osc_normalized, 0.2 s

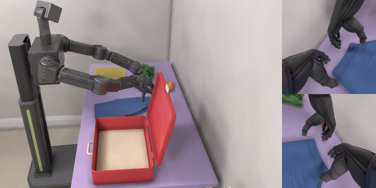R 668 -84 63, -2 -1 -100, 91 41 -2, 60, tips 12 3 105, 18 76 106, 3 76 105, -11 76 102, -23 76 91. L 680 14 65, -2 0 -100, -91 41 2, 59, tips 13 -4 105, 18 -75 105, 3 -75 106, -11 -76 102, -22 -75 92. Base. Camera 383 -1742 1097, 12 85 -51, 99 -14 0

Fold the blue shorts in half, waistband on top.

[0.008, -0.006, -0.078, -0.005, 0.024, 0.001, -0.49, 0.000, 0.000, 0.000, 0.000, 0.000, 0.000, 0.000, 0.000, 0.000, 0.000, 0.000, 0.000, 0.000, 0.000, 0.000, 0.002, -0.009, -0.082, 0.012, 0.026, 0.000, -0.47, 0.000, 0.000, 0.000, 0.000, 0.000, 0.000, 0.000, 0.000, 0.000, 0.000, 0.000, 0.000, 0.000, 0.000, 0.000, 0.000, 0.000, 0.000]
